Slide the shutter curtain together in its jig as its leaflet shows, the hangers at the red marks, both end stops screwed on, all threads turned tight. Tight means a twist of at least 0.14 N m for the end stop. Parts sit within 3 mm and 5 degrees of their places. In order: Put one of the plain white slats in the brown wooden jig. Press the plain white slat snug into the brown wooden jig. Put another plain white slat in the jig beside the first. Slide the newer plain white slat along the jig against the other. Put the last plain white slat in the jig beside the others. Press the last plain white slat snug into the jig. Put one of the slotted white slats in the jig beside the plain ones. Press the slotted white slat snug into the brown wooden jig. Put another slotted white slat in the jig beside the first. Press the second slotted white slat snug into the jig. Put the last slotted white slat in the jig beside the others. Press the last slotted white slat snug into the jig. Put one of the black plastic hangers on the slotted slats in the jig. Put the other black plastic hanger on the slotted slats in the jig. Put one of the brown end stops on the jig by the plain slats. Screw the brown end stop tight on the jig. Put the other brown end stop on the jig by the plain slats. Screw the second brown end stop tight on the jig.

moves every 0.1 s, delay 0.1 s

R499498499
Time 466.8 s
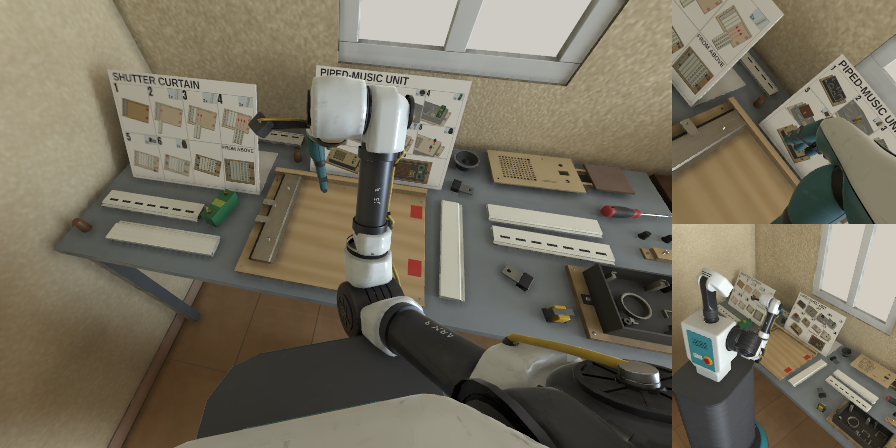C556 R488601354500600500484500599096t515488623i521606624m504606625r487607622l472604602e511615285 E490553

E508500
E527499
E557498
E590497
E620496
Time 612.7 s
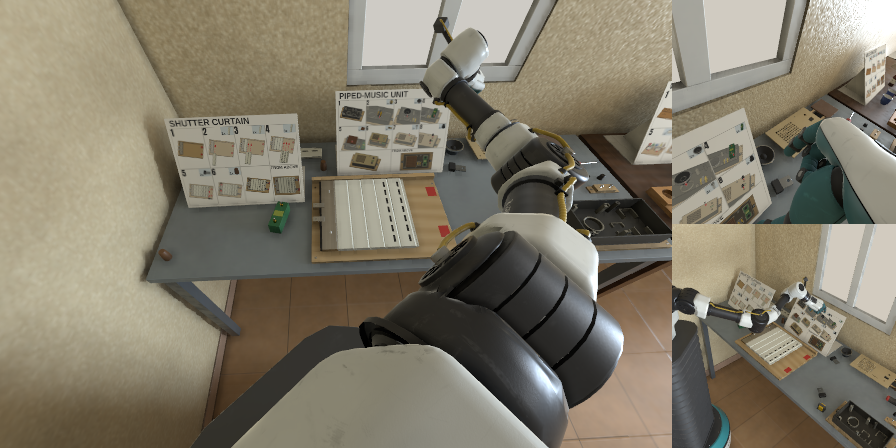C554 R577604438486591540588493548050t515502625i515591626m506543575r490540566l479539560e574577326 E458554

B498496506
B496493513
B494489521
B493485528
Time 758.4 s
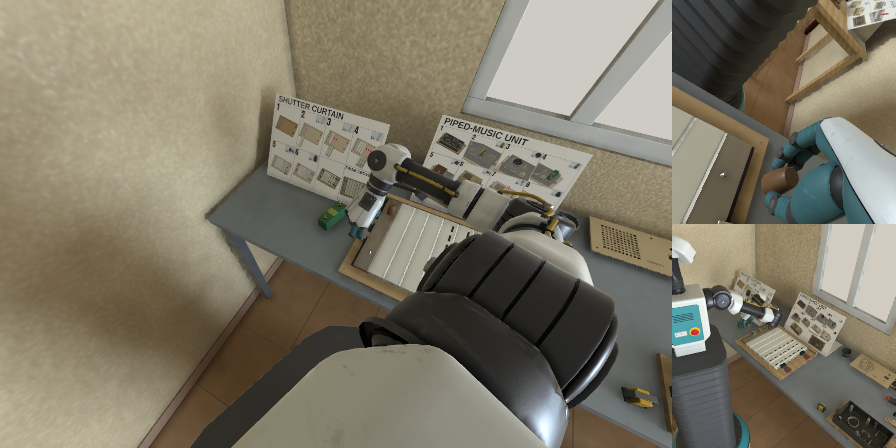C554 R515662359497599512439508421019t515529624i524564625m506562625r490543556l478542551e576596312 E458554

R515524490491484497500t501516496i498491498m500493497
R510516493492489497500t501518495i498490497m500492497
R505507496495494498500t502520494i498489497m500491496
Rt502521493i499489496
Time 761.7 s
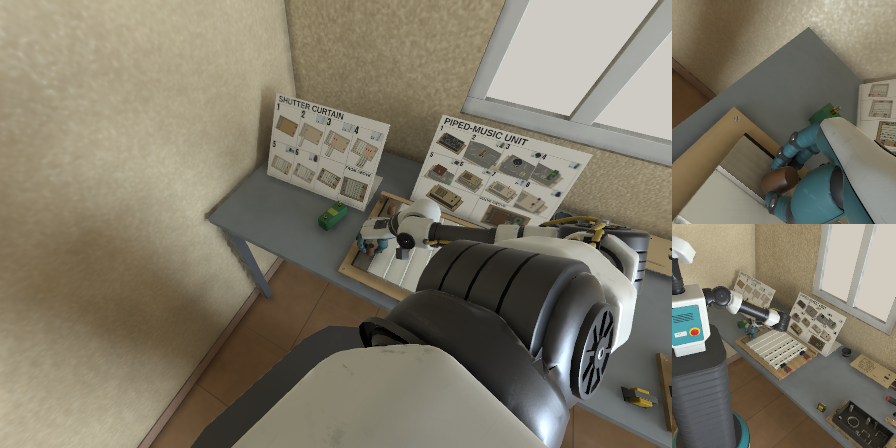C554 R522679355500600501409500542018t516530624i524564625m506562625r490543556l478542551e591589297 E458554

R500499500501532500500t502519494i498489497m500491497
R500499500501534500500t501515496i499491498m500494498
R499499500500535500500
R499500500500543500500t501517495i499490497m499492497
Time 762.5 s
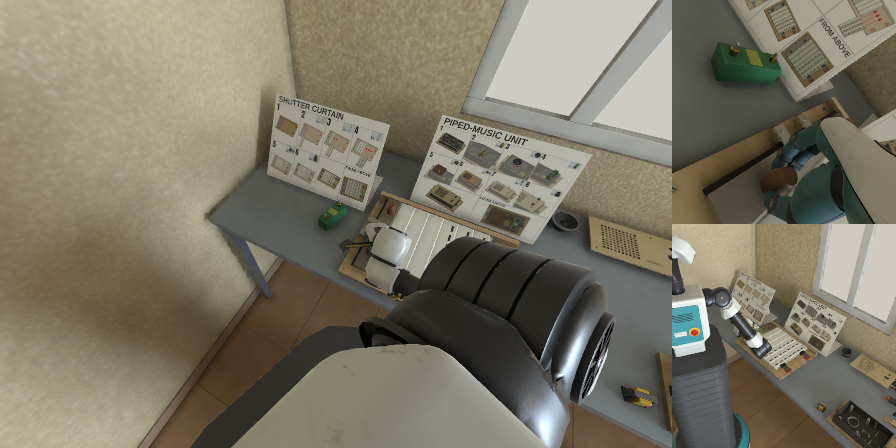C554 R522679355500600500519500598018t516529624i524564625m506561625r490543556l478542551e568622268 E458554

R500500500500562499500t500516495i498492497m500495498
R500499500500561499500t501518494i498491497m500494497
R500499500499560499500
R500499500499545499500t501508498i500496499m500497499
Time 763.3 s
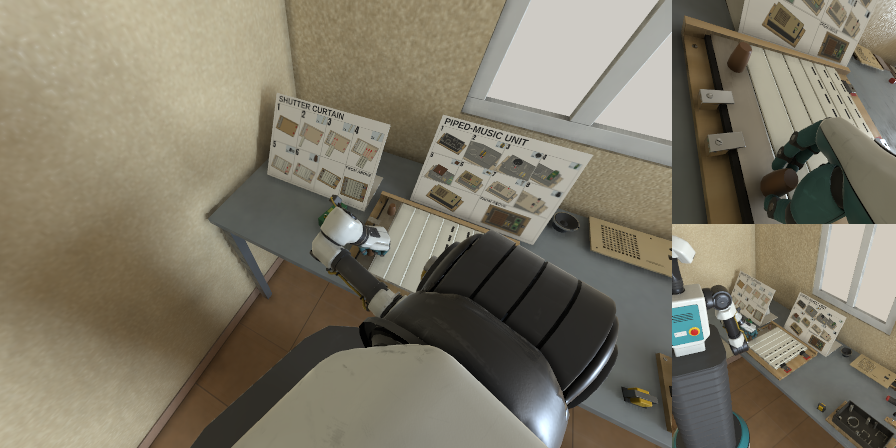C554 R522679354501600500595499531024t515525624i523565625m506563625r490543556l478542551e539632277 E458554

Ri500502500
Rt500501500m500502500r500499502l500499501
R499498499500499500500m500502500r500497503l501497503
R499499499500482500500i500501500r500498506l500499504
R500499500499459500500r500499504l500499503
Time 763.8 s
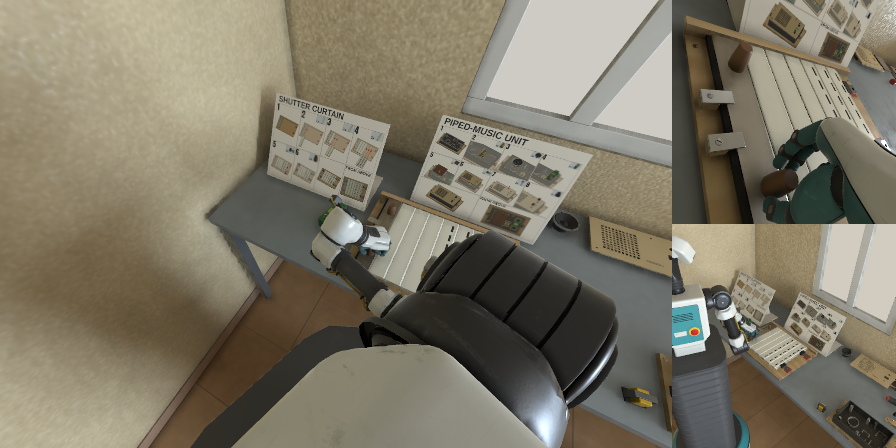C554 R522679354501600500595499532028t516524624i524568625m506568625r490541558l478540552e539632277 E458554

R501499499499443500500t499500500l501499505
R500498499500439501500r500500502
R499498499501438501500r500500502l501500503
R499498500501437501500r500500502
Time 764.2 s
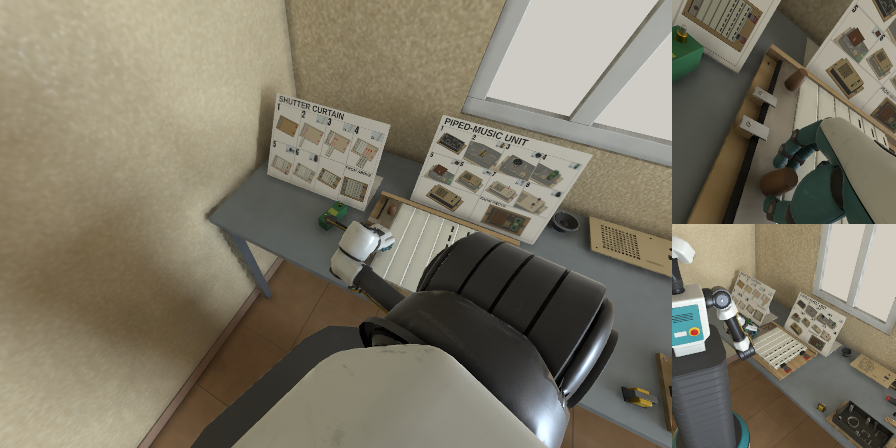C554 R523680354501600499553501585029t515524624i524569625m506568625r490540562l479539558e556628268 E458554

R498498500500438501500r500500502l500500501
R498499500499438501500r500500502l500500501
R498498500500445501500
R498498500500455501500r500500501
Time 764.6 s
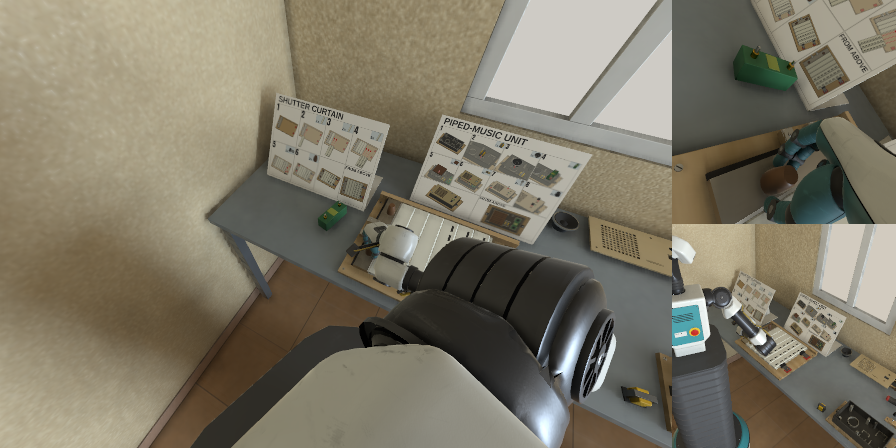C554 R522680354502600499459501591029t515524624i524569625m506568625r490540565l479539559e586605279 E458554

R498498499500462501500
R498498500500464501500
R499498500500467501500
R499498501499470500500
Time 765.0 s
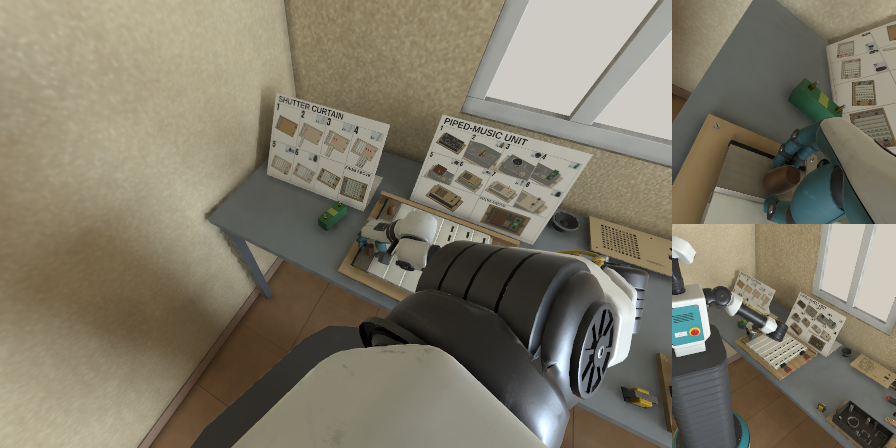C554 R522680354501600500418500557029t515524624i524569625m506568625r490540566l479539560e591592292 E458554

R499499500499472500500
R499498500499472500500
R499498500500470500500
R498497500500468500500
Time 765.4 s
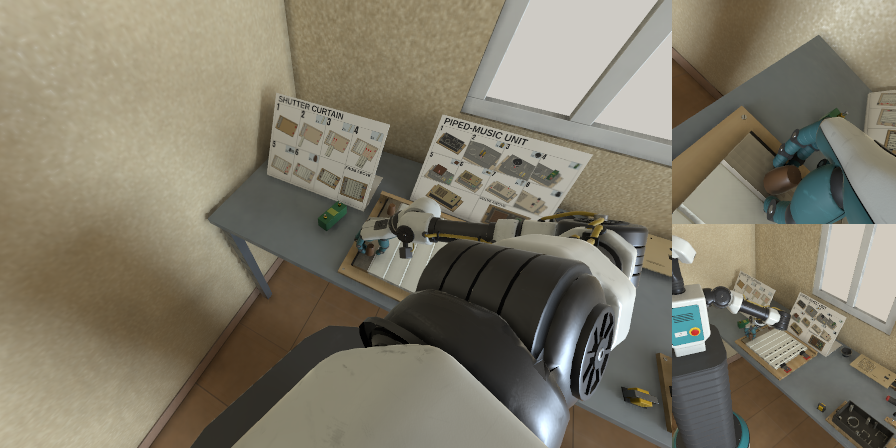C554 R522680354501600500402501521029t515524624i524569625m506568625r490540566l479539560e589587302 E458554

R498497500499467500500
R498498499499465500500
R498498499500459500500
R499498500500454500500
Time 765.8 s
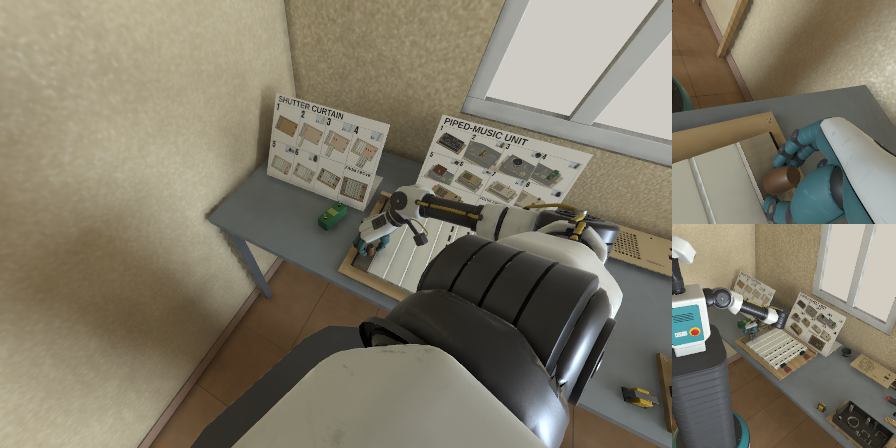C554 R522680354501600500402501479029t515524624i524569625m506568625r490540566l479539560e584593304 E458554

R499499501500449500500
R499499500499446499500
R498498499499454499500
R498498499500475499500
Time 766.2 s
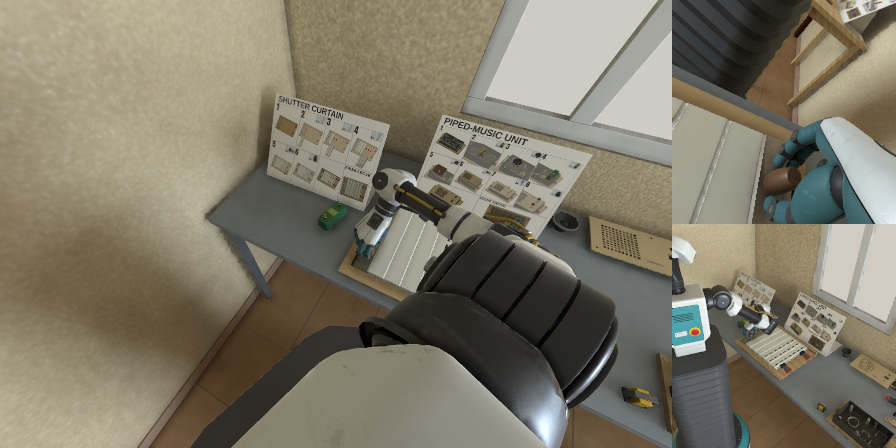C554 R522680354499600501439500421029t515524624i524569625m506568625r490540566l479539560e567608307 E458554

R500499499500492498500
hold
hold
Rt500505500i500496500m500496500
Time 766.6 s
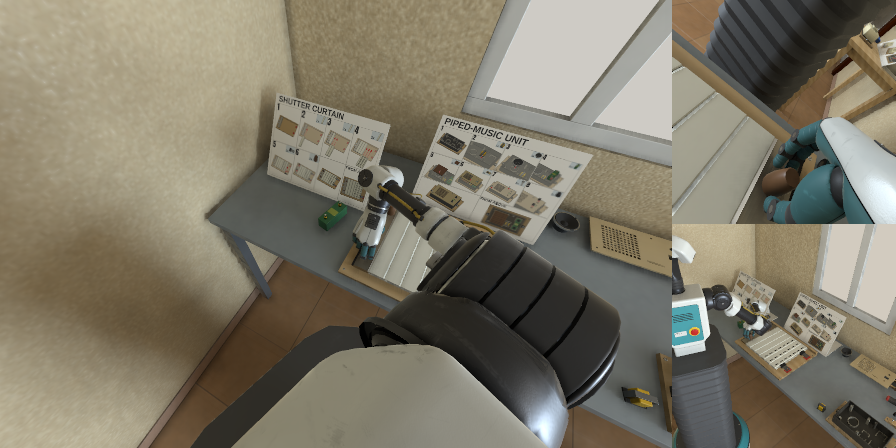C554 R522679354500600500458500409029t515524624i524569625m506568625r490540566l479539560e560612308 E458554

hold
Rt500505500i500496500m500496500
Rt500500499i500496500m500498500
Rt500501500i500501500m501500500
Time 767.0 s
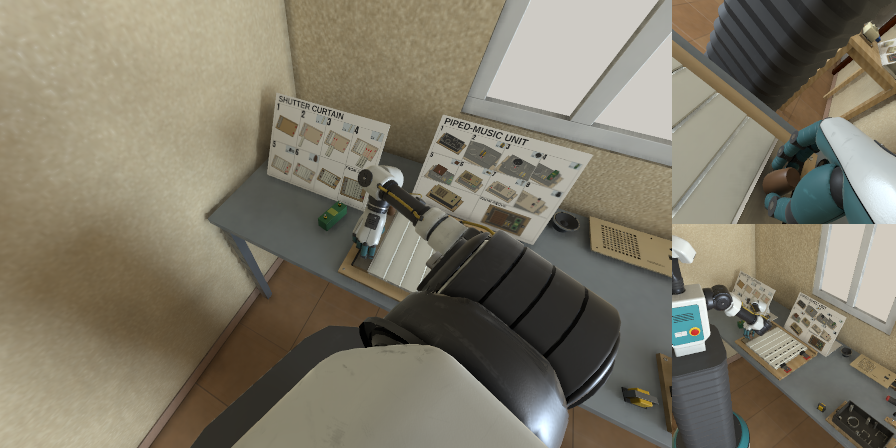C554 R522679354500600500458500409023t515527624i524565625m506565625r490540566l479539560e560612308 E458554

Rt501509498i499498499m500497499r500500499l500500499
Rt502517495i499494498m500493497r500500497l500500497
Rt502523493i499490497m499490496l501500497
R499498499500510500500t502521493r500500497
R499498499501531500500m499490496r500500497l501501498
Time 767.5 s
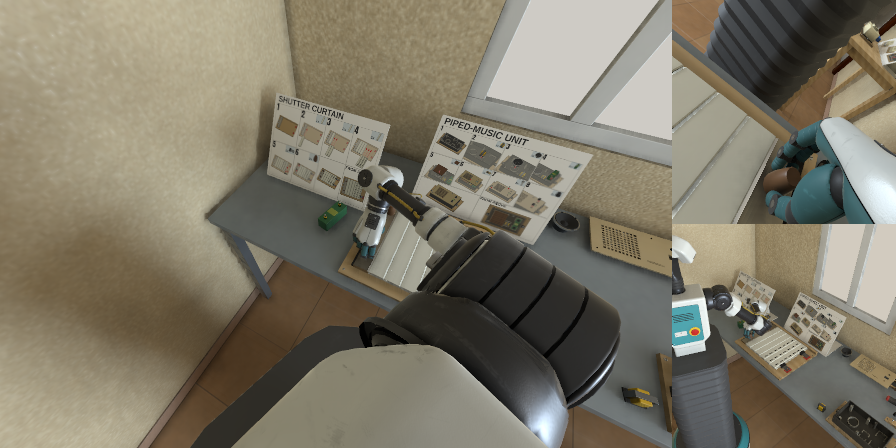C554 R522680354500600500453500412019t515530624i524564625m506564625r490540563l479539557e561611308 E458554

R500498499501547500500l500500498
R500498499500551501500r500500497l500500498
R500498499500551501500l500500498
R499498500501545501500r500501497l500501498
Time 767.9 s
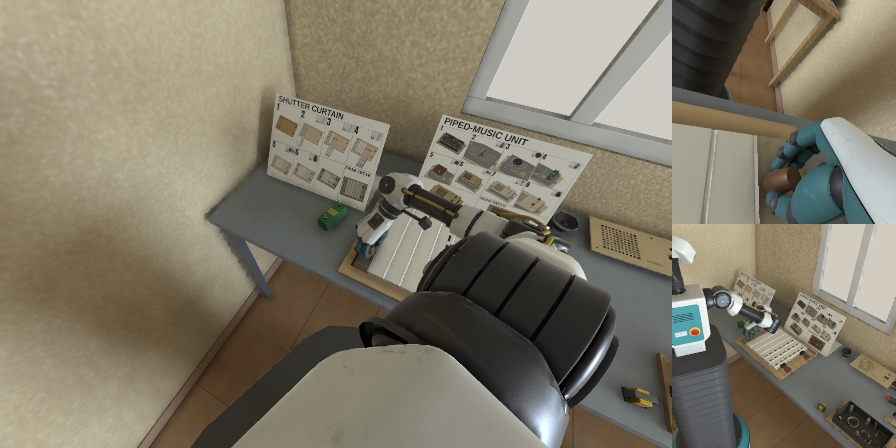C554 R522680354501600500412500452019t515530624i524564625m505564625r490540560l479539554e576602306 E458554

R499498500501540500500
R499499500501536500500
R499499500501533500500r499501498l500501498
R499498500501531500500
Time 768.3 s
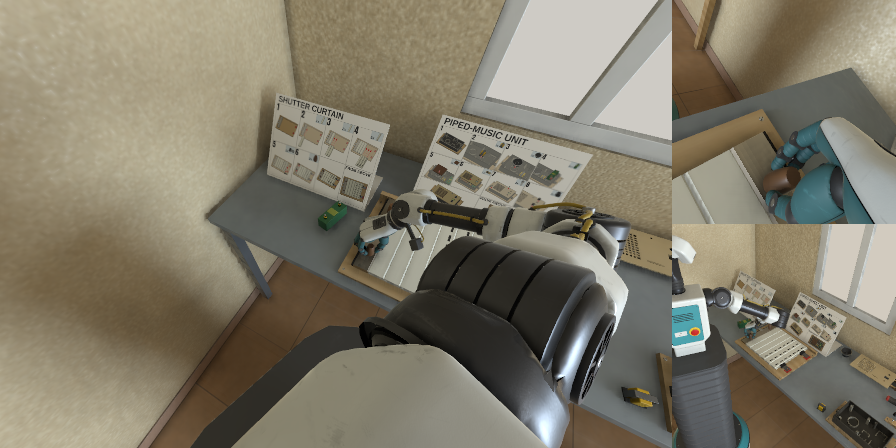C554 R522680354501600500400501506018t516531624i524564625m505564625r490541557l479540553e588589303 E458554

R499498500500529501500
R499498500500529501500t501519494i498490497r500502499l500501500
R499498500500528500500
R499498500501530500500
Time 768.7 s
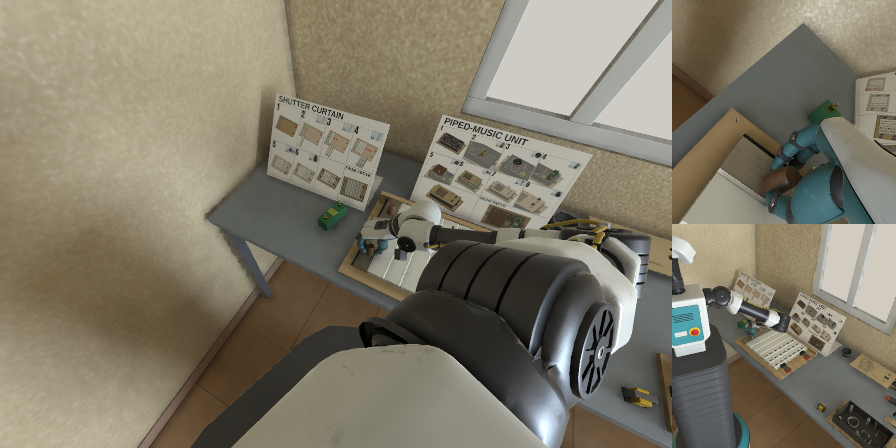C554 R522680354500600500411500546019t516531624i524564625m505564625r490543556l478542551e591589296 E458554

R499498501501532500500
R499498501501534500500
R499498501500536499500
R499499501500545499500t499519493
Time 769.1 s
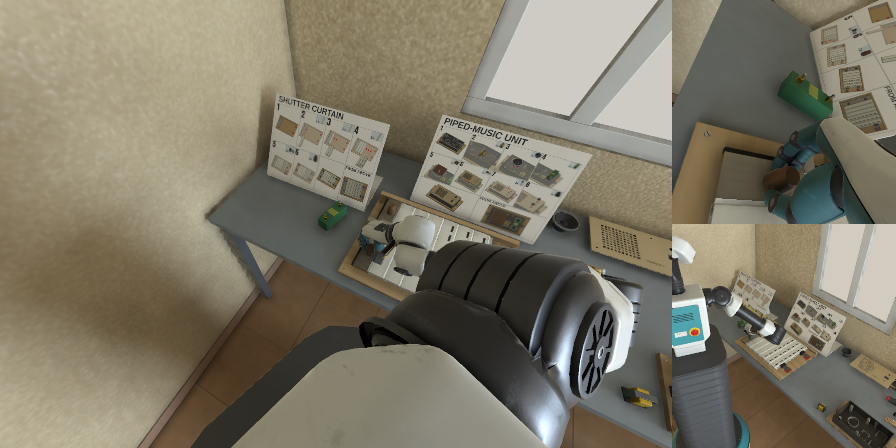C554 R522680354499600500441500580019t516531624i524564625m505564625r490543556l478542551e589600283 E458554

R499499501501556499500
R500498501501561499500
R500498501500562499500
R500498501500562499500
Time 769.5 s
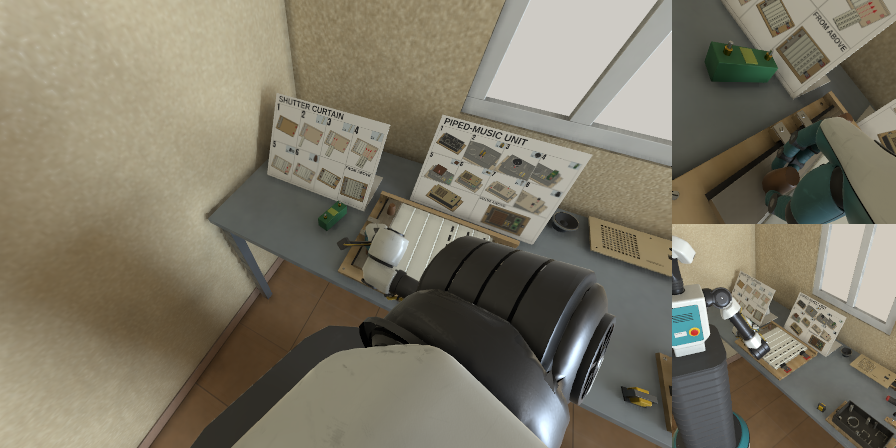C554 R522680354499600500525500597019t516530624i524564625m505563625r490543556l478542551e566623267 E458554

R500498501500562499500
R501498501500561499500
R501498500500558499500t500516495i499494498m501494497
R501498500500538499500t500506499i500498500m500498500
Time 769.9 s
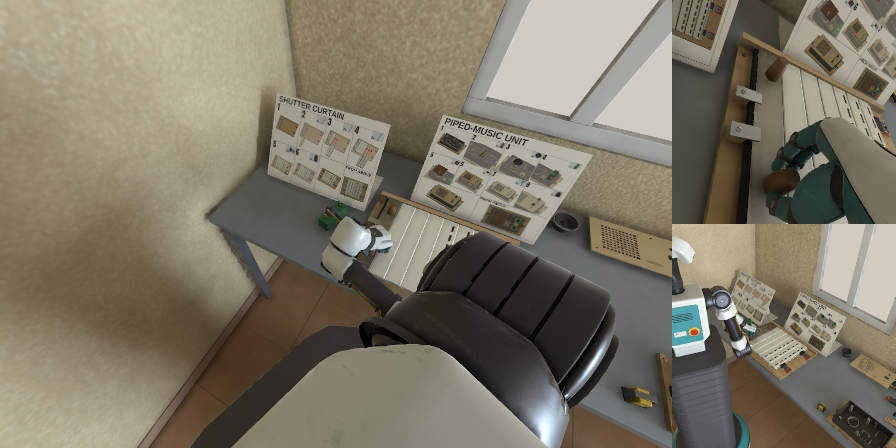C554 R522680354499600501590500544019t515529624i524563625m506563624r490543556l478542551e542632274 E458554

R501498500499515499500t501499500i500502500m500501500
R501498499t501497500i500504500m499503500
Ri500504500
Ri500502500
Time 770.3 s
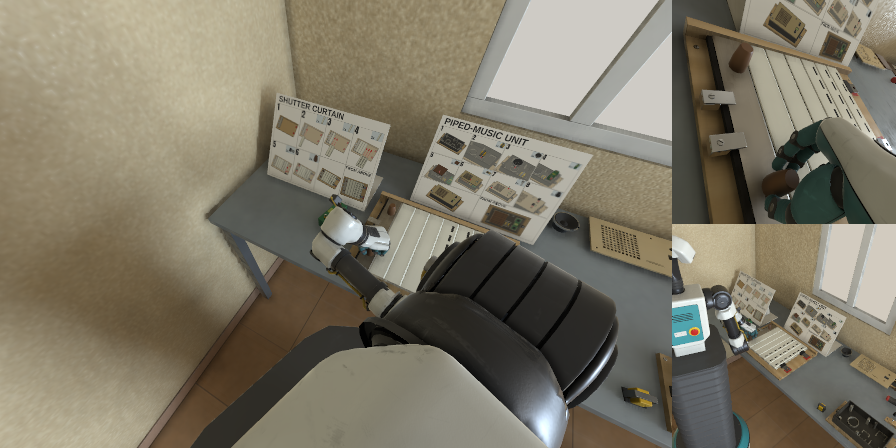C554 R522679354500600500595500532025t515526624i524566625m505566625r490543556l478542551e539632277 E458554

R499499500500496500500m500501500
R499499500500476500500
R500499500500453500500t501500500
R501499499500440500500r500499502l500499501
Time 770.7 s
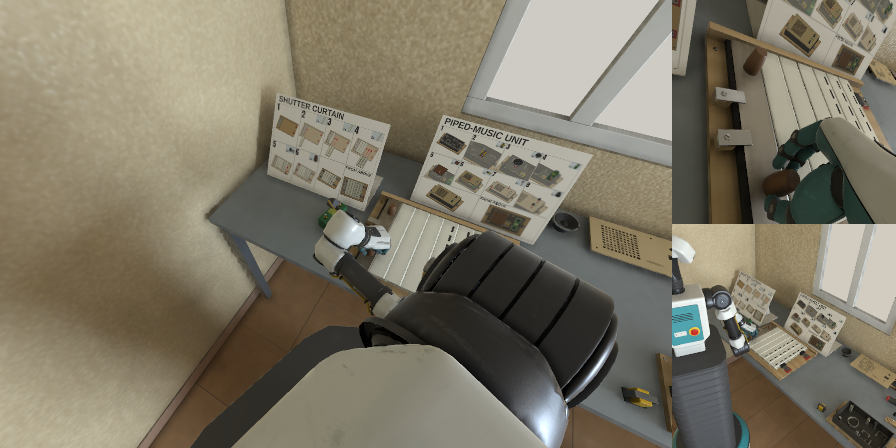C554 R522680354500600500586500551026t515525624i524567625m505567625r490543556l478542551e542632274 E458554

R500498499501438500500i500501500m501501500l500500502
R499498499501437500500t499500500l500500502
R499499499500437500500r500500502l500500501
R498499499500438501500l500500501
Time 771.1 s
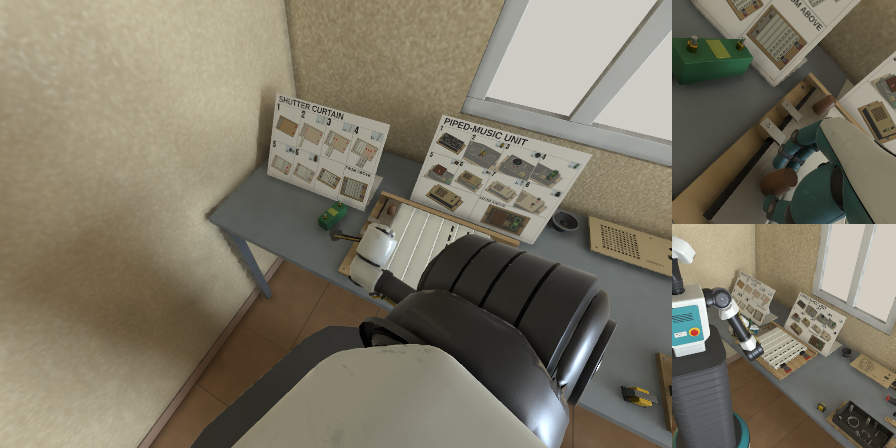C554 R522680355501600500515500599028t515525624i524568625m506568625r490542558l478542553e565624268 E458554

R498498499500439501500r500498503l501498503
R498498500500448501500r500498504l501498504
R498498500500459501500m500501500r500500502l501499502
R498498500500465501500r500500502l500500502
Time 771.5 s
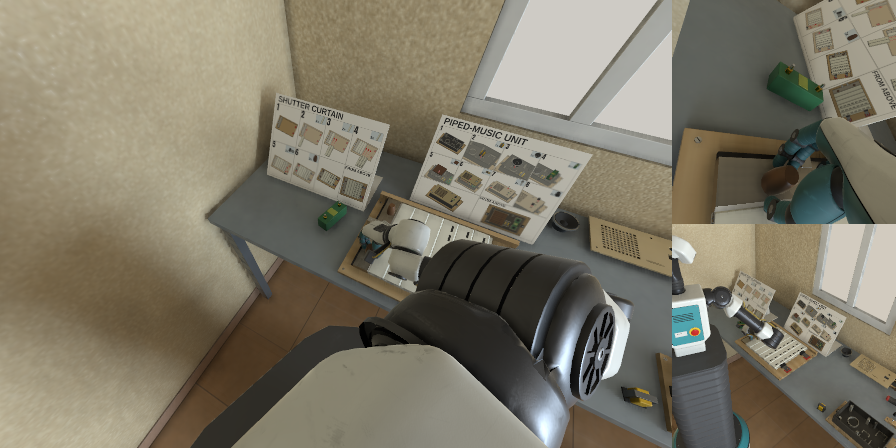C554 R522680354501600500441500581028t515525624i524568625m506568625r490540562l478540556e587604279 E458554

R499498500500467501500i500501500r500499503
R499498500500469500500l500500502
R499499500499471500500r500500502
R499499500499472500500r500500502
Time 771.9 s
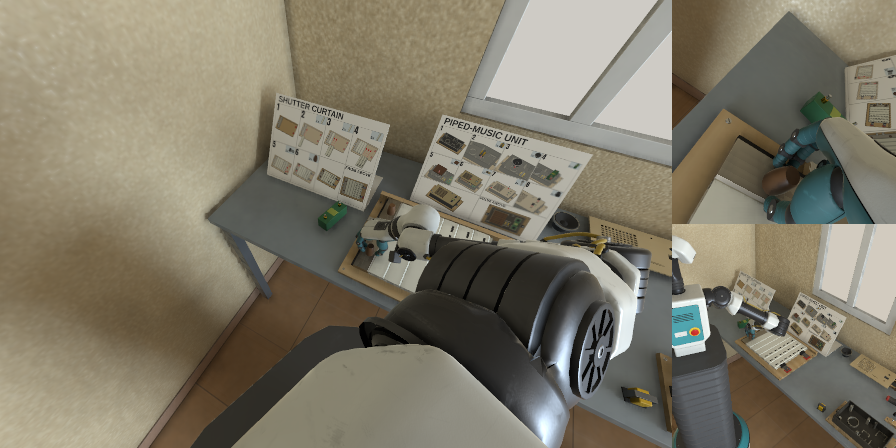C554 R522680354500600501412500547029t515525624i524569625m506569625r490540565l478540558e591592292 E458554

R499498501500471500500l501499501
R499498500500469500500
R498497500499467500500
R498497499499466500500
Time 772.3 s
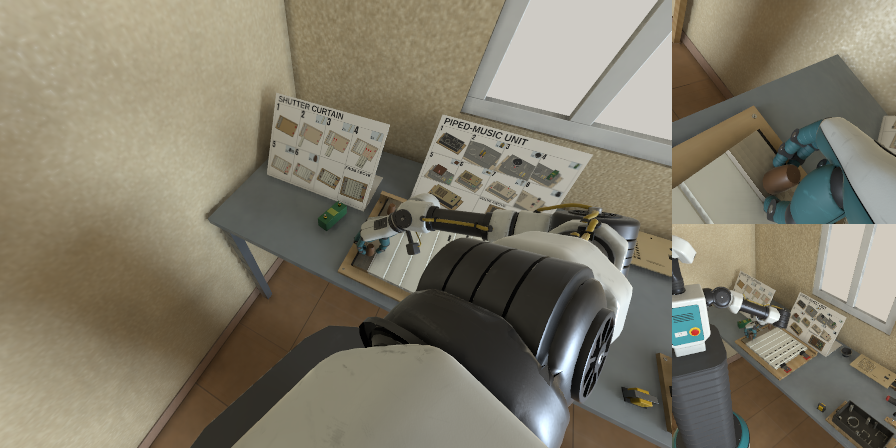C554 R522680354500600501400500507029t515525624i524569625m506569625r490540566l479539559e589588302 E458554

R498498499500462500500
R498499499500457500500
R498499499499452499500
R499499499499448499500
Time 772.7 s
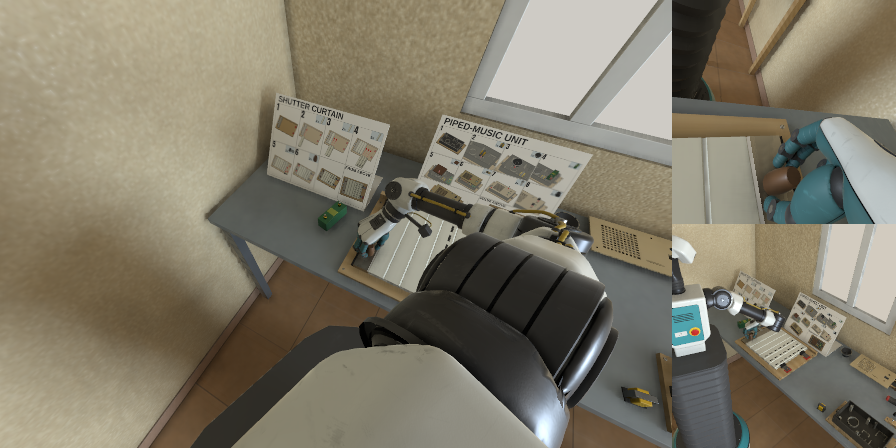C554 R522680354499600501416500445029t515525624i524569625m506569625r490540566l479539559e576601306 E458554

R499499500500445499500
R499498500500459499500
R498498499499481498500
hold
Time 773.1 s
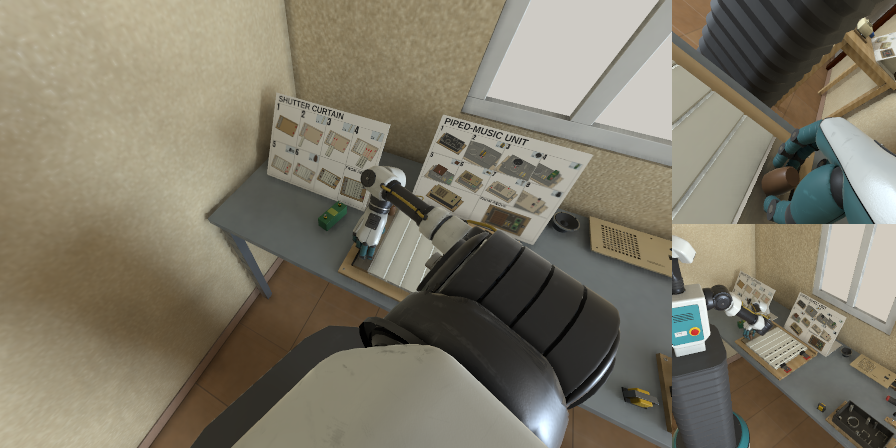C554 R522680354499600501457500410029t515525624i524569625m506569625r490540566l479539559e562611308 E458554

hold
hold
R500498499
Rt500505500i500497500m500496500
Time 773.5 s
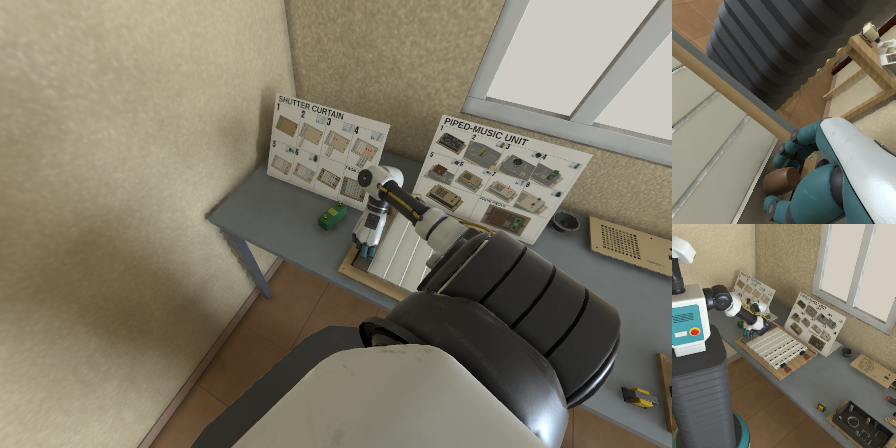C554 R522680354500600500458500409029t515525624i524569625m506569625r490540566l479539559e560612308 E458554

hold
Rt500505500m500496500
Rt500499500i500497501m500496501
Rt500499500m500501501
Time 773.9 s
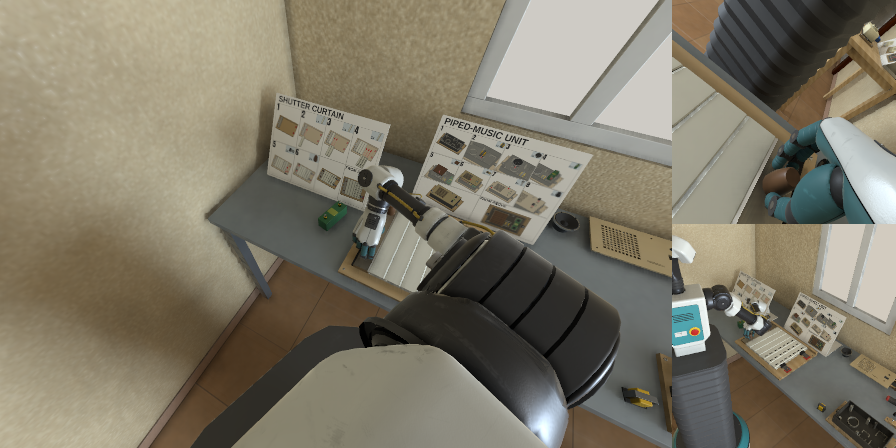C554 R522680354500600500458500409023t515528625i524566625m506565625r490540566l479539559e560612308 E458554

Ri500496500m500501500
Ri500494500
Rt500506499i499496499m500495499r500501499
Rt501512497i499494498m500492498r500500497l500500498
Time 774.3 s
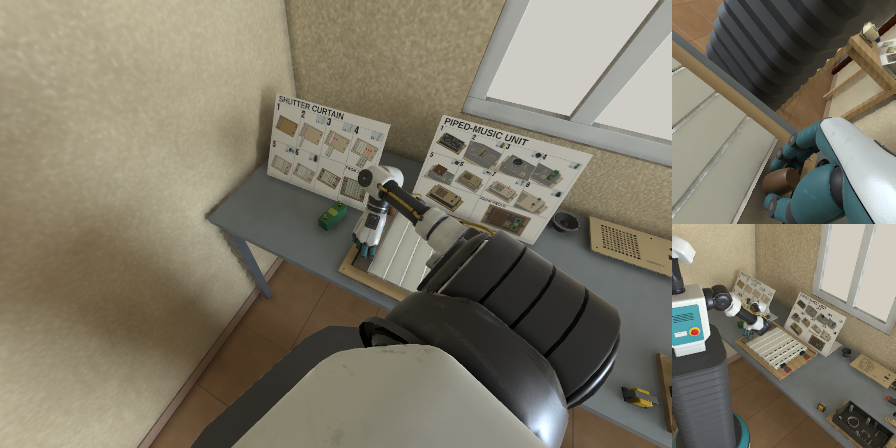C554 R522680354500600500458500409022t515527625i524563626m506566626r490540566l479539559e560612308 E458554

Rt501514496i499493497m500492497l501500497
R500499500500506500500t501515496i499492497r500500497
R500499500501526500500m500493497r500500497l501501497
R500499500501545500500r500500497
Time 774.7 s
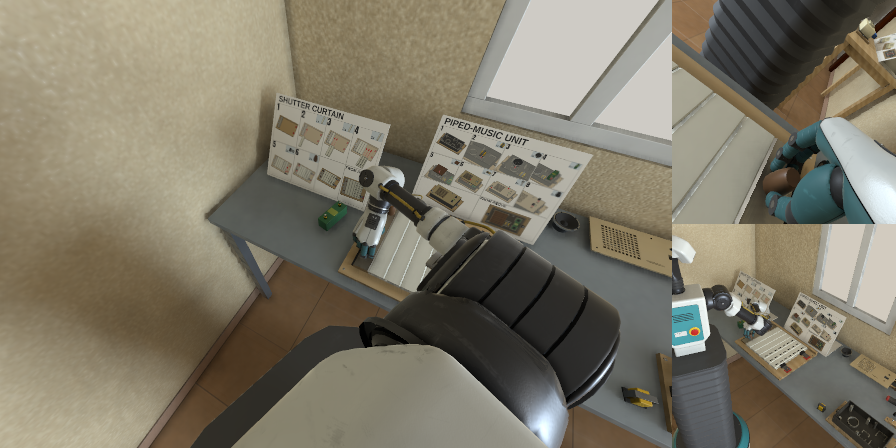C554 R522680354500600500452500412019t515529624i524563625m506564625r490540563l479539557e561612308 E458554

R500498500501552500500t502516495i498491497m499491496r500500497l500500498
R500498500500551501500t503518494i498490497m499490496r500500497l500500498
R499499500500548501500t504519494i498489497m499489496l500500498
R499499500500542501500r500501498l500501498
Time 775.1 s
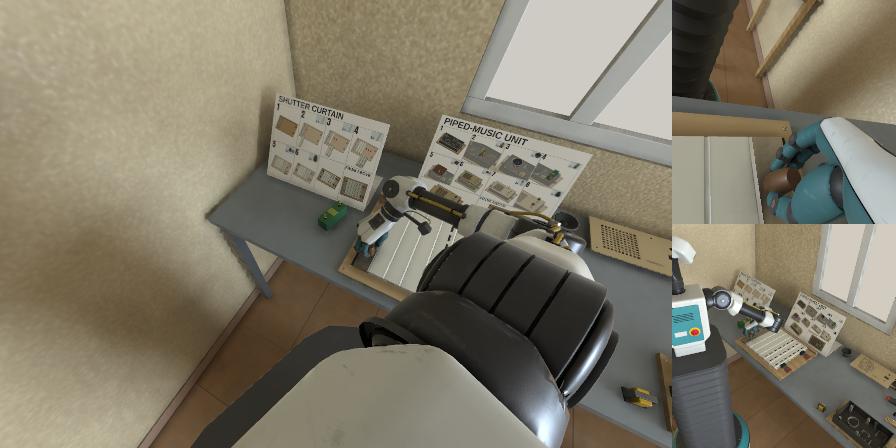C554 R522680354501600500404500472018t514530624i525563625m506564625r490540559l479540553e582595305 E458554

R500499500501537500500
R500499500501535500500i497489496r500501498l500501499
R500499500501533500500
R500499500501530500500
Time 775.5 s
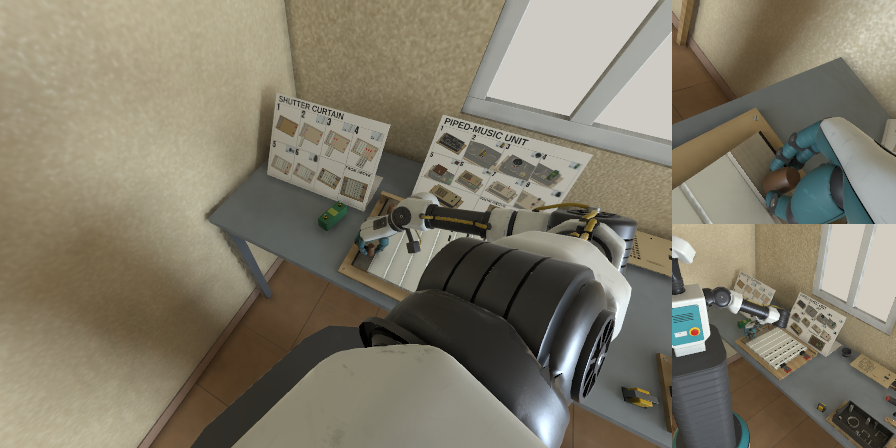C554 R522680354500600500401500516018t515530624i524563626m505564625r491541557l479541552e589588302 E458554

R499499500501529500500t501519494i498488496r499502499l500501499
R499498500501528500500
R499498500501530500500
R499499500500532500500
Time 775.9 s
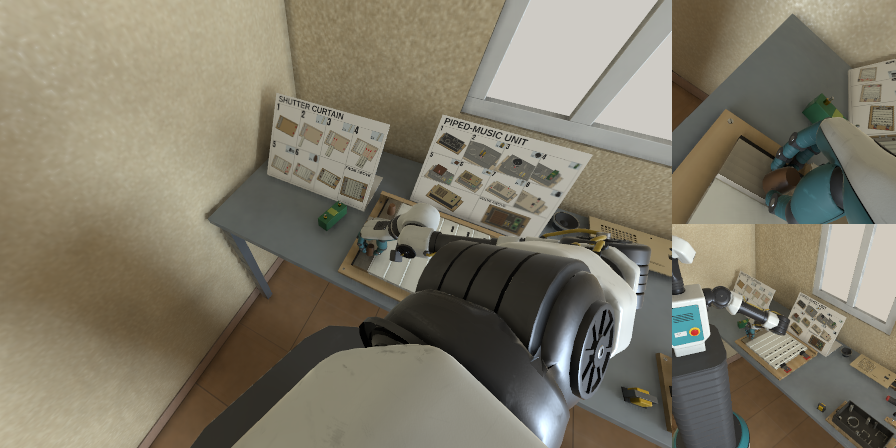C554 R522680354500600500415500553018t516530624i524564625m505563625r490542556l478542551e591592293 E458554

R499499500500534500500
R499499501501536500500t501515495i498490497m501491496
R500499501501545500500t500512496i498491497m501493497
R500499501501554499500t500513496
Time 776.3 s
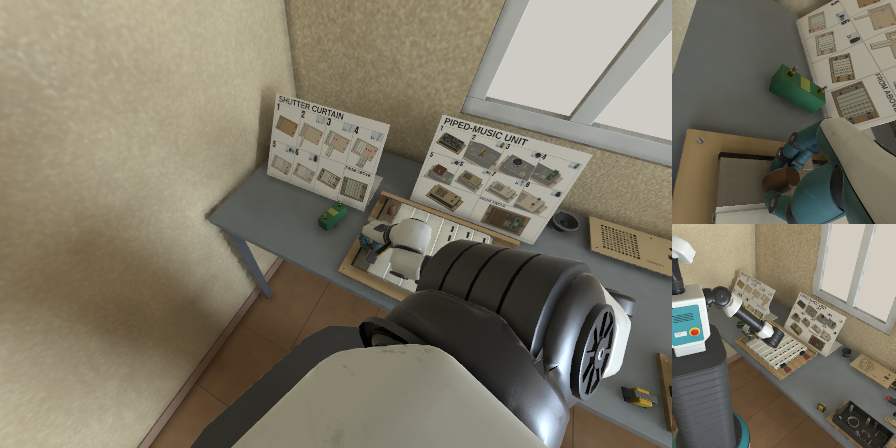C554 R522680354499600500460500592019t516530624i524563625m506563625r490543556l478542551e585607276 E458554

R500499501500560499500
R500499500500561499500
R500499500500562499500t500516495m499493497
R500498500500561499500t500514496i499493498m499494498
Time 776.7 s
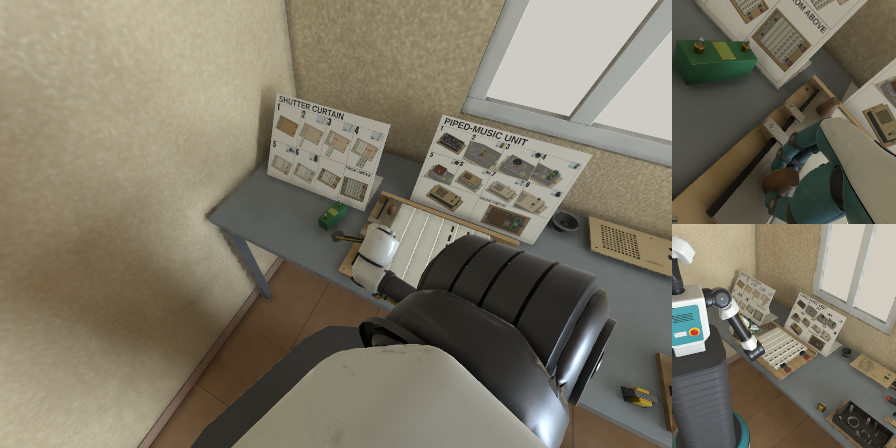C554 R522680355499600500534500594019t515529624i524563625m506563625r490543556l478542551e567623267 E458554

R500498500500562499500t500516496
R500498500500560499500t500512497i499494499m500495498
R500498500500540499500t500505499i499498499m500498499
R501498499499516499500t501499500i500501500m500501500
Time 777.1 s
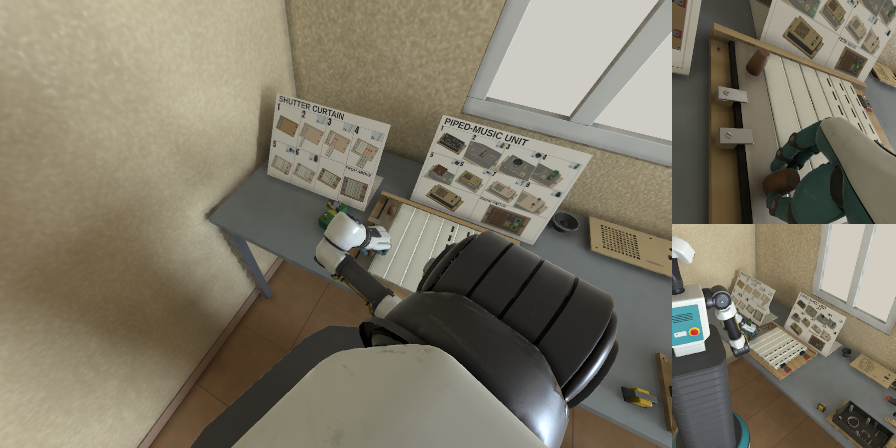C554 R522680354499600501593500538019t514529624i524562625m506563625r490543556l478542551e543632274 E458554

R501498499t502497500i500504500m500502500
R500498499500500500500t502497500i500505500m500504500
hold
hold
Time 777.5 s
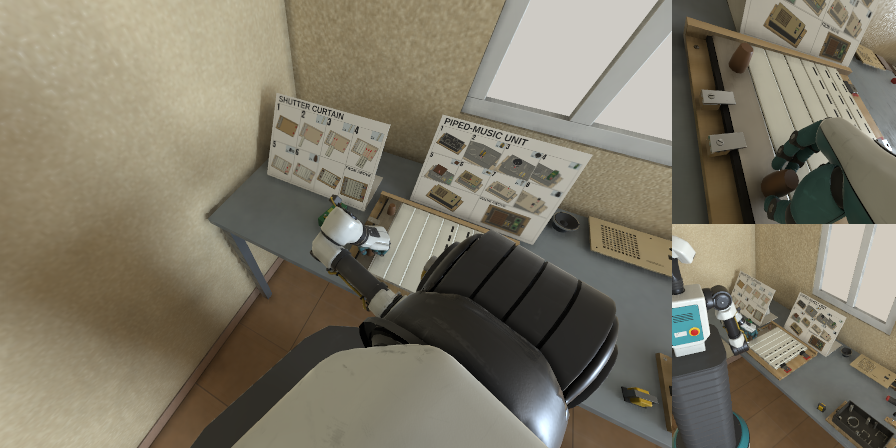C554 R522680354500600501595500532028t515525624i524567625m506567625r490543556l478542551e539632277 E458554

Ri500501500m500501500r500498502l500499501
R499499500500497500500r500498506l501498505
R500499500500478500500r500500505l500499504
R500499499500455500500i499501500m500501500r500500503l501498504
R500499498500442499500r500500502l501498503
